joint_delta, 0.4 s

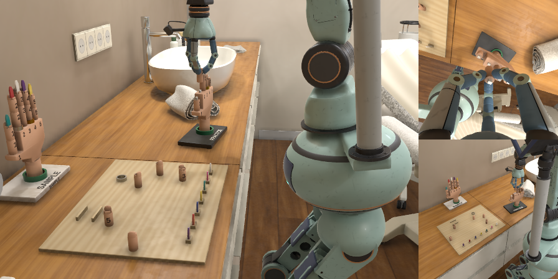R joints 20 -4 121 4 55 80, 328 -112 231, 1 1 -100, -20 -98 -1, 12, tips 0 -12 146, 14 8 146, -12 8 146. Torso joints 272. Base. Camera 150 1108 482, 12 -93 -36, -99 -12 -1

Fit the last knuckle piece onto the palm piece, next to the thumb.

R498503504498492503488t500517490i477486484m521488486 B500500500
